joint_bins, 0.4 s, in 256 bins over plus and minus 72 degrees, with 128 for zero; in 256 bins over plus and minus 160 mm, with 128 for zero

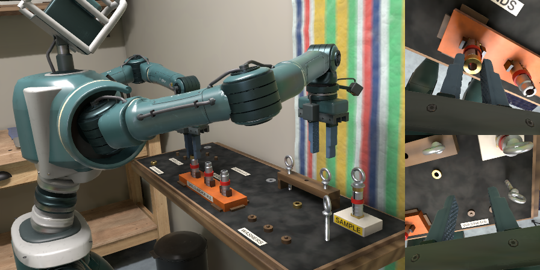R joints 110 56 -103 84 -79 95 -152, 504 -353 188, -1 0 -100, 0 -100 0, 40. L joints 101 27 -100 114 -83 81 -80, 374 58 109, 0 0 -100, 25 -97 0, 22. Torso joints 382. Base. Camera -151 -1025 484, 44 86 -25, 88 -48 -8

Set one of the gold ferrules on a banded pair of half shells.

128 128 128 128 128 128 128 93 128 128 128 128 128 128 128 81 128 128 128 128
